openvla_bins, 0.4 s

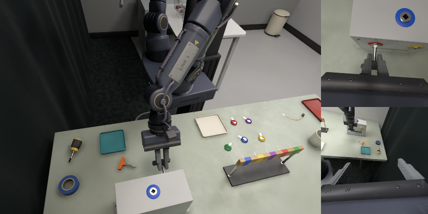R -214 -427 748, -4 97 -22, -91 -13 -40, 110. L 7 185 603, 7 95 32, -97 14 -21, 11. Camera 686, 6 -66 -74

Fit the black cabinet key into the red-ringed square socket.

128 128 128 128 128 128 255 128 128 128 128 128 128 83
